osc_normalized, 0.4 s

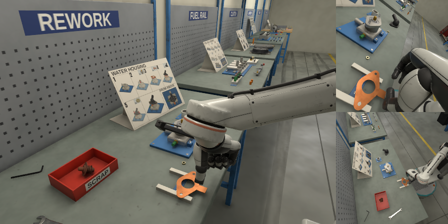R 496 84 946, 4 -1 -100, -1 -100 1, 14, tips 24 41 154, 25 91 156, 9 61 105, -14 57 94, -30 56 85. Base. Camera 349 588 1396, 44 -79 -43, -88 -48 0

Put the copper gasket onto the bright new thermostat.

[-0.018, 0.079, -0.058, 0.006, 0.057, -0.004, 0.78, 0.000, 0.000, 0.000, 0.000, 0.000, 0.000, 0.000, 0.000, 0.000, 0.000, 0.000, 0.000, 0.000, 0.000, 0.000, 0.000, 0.000, 0.000]
